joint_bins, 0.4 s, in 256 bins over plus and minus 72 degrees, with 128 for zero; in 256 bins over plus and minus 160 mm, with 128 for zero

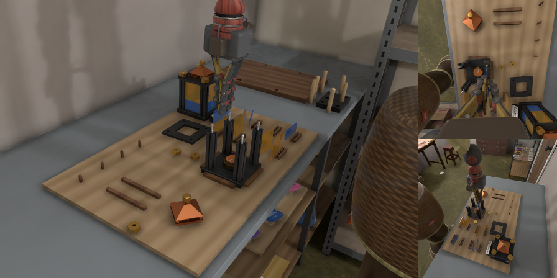R joints -29 10 36 98 0 35 -70, 475 250 183, 0 0 -100, 99 16 0, 2. Torso joints 321. Camera -21 871 546, 56 -66 -50, -74 -67 5

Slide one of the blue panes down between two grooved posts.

128 130 130 127 128 124 128 0 128
